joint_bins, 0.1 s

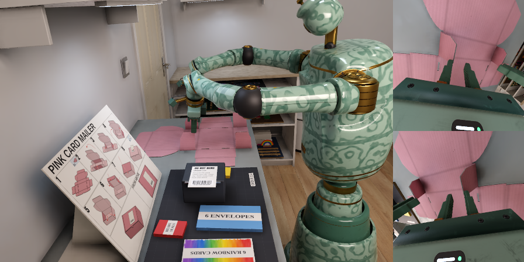R joints 105 40 -96 83 129 -84 67, 586 -175 87, 10 32 -94, 0 -95 -32, 27. L joints 100 14 -89 73 119 -85 84, 583 -16 88, 11 -34 -93, -1 -94 34, 27. Torso joints 290. Base. Camera 463 1157 546, 9 -92 -37, -100 -7 -7

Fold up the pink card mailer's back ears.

135 136 123 138 131 115 134 88 136 137 120 143 137 120 136 94 128 128 128 128
